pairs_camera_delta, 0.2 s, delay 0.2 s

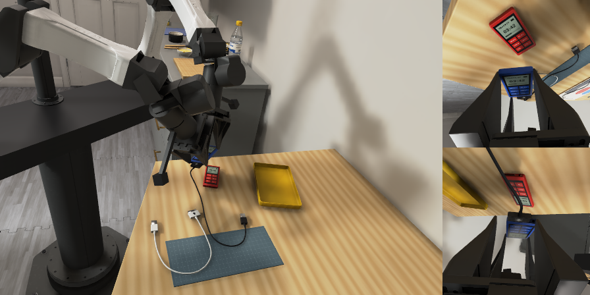R -60 33 733, 35 40 85, -90 -12 43, 46. L -26 -9 811, -15 99 0, 89 13 -44, 39. Camera 526, 13 -83 -54

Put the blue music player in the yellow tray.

R: position x=-4 y=-9 z=-10 rotation rx=+0.4 ry=+0.2 rz=-0.6 grip=+1 | L: position x=+0 y=+0 z=-1 rotation rx=-0.3 ry=+0.0 rz=+0.2 grip=-10
